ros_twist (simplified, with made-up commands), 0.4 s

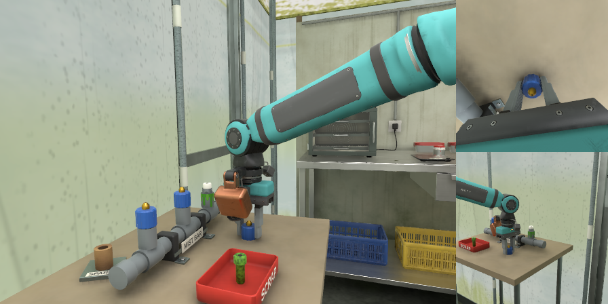R 489 -138 17, 0 0 -100, -100 -2 0, 35. Camera 192 473 277, 49 -86 -10, -87 -49 -3

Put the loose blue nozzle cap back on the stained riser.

twist: {linear: {x: 0.002, y: -0.001, z: 0.022}, angular: {x: 0.00, y: 0.01, z: 0.04}}
gripper: {position: 0.000}
